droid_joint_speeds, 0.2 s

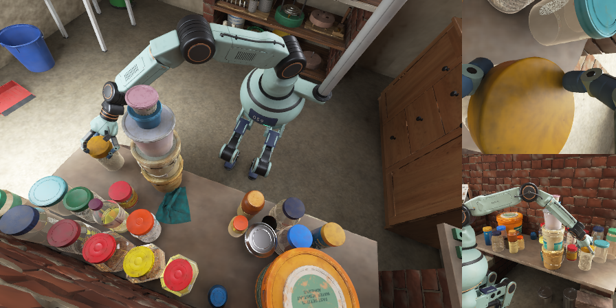R joints 52 59 66 80 30 -37, 524 -558 196, 64 -21 -74, 8 -94 33, 75, tips 0 -53 146, 26 17 145, -44 27 146. Torso joints 65. Base. Camera 765 11 977, -51 -8 -86, -37 92 13

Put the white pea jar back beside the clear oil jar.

[-0.03, -0.36, 0.08, -0.47, 0.26, 0.30, 0.58, 0.000, 0.000, 0.000, 0.006, 0.004, 0.004, 0.000, 0.000, 0.000, 0.000, 0.000, 0.000, 0.00]
